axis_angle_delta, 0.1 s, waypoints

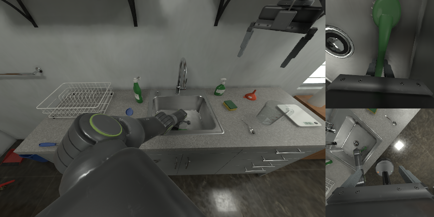R 598 85 1425, 0 0 -100, 0 -100 0, 110. L 567 379 760, -13 22 -97, -86 -50 0, 21. Camera 117 59 1562, 51 49 -71, 69 -72 0

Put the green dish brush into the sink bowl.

right position: 0.0 -0.1 0.0; rotation: 0.71 -0.70 -0.02 0.1
left position: 0.0 0.0 0.0; rotation: -0.33 -0.94 -0.11 0.3; gripper: 4.8
